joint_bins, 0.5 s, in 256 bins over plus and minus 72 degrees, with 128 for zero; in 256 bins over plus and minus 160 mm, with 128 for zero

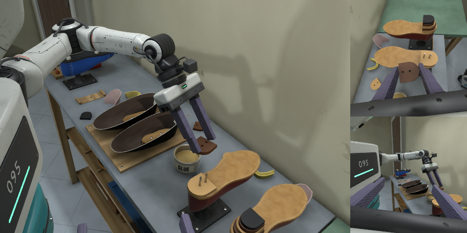R joints 22 29 3 127 -61 82 -27, 315 -71 1153, -12 99 -7, 99 11 -13, 128. L joints 81 77 -73 117 -84 62 -7, 484 253 1009, 41 -43 -80, -73 -69 0, 54. Torso joints 357. Camera 327 -296 1522, 12 78 -61, 99 -12 4

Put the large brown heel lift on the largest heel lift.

128 128 128 128 128 128 128 255 127 124 131 135 136 132 117 88 128
